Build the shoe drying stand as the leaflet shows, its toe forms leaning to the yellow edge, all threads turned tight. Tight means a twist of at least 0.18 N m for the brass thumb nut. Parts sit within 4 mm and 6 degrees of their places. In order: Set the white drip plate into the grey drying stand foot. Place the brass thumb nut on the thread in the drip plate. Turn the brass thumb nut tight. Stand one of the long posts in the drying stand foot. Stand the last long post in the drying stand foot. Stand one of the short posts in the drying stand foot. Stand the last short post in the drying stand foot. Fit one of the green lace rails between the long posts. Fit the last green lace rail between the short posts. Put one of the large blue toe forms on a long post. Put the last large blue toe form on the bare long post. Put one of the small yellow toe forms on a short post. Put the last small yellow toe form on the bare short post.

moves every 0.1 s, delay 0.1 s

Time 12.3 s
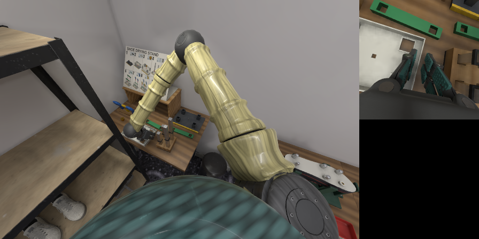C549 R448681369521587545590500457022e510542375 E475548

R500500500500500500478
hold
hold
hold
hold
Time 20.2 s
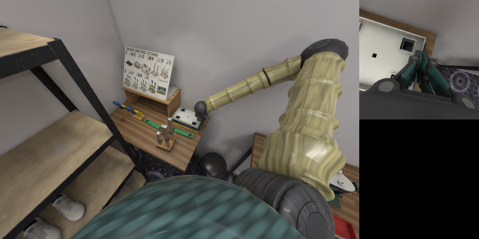C549 R541671402517587546590504457003e623544358 E475548

R500505499
R499505500
R499504500
R500504500
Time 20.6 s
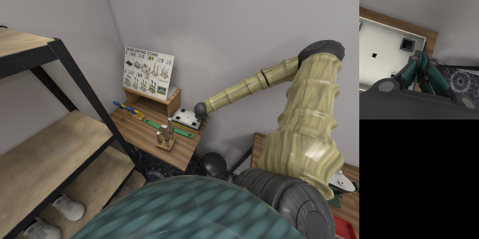C549 R541674402517587545590504457003e621545360 E475548

R500505499
R500505499
R500505500
R499504500
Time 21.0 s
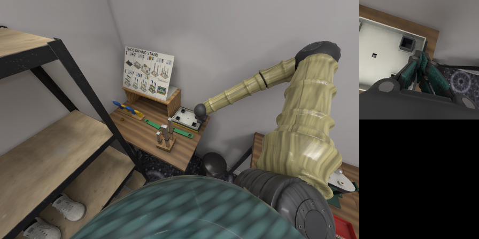C549 R541676402517587545590504457003e621546361 E475548

R499504499
R500505499
R500505499
R499504500
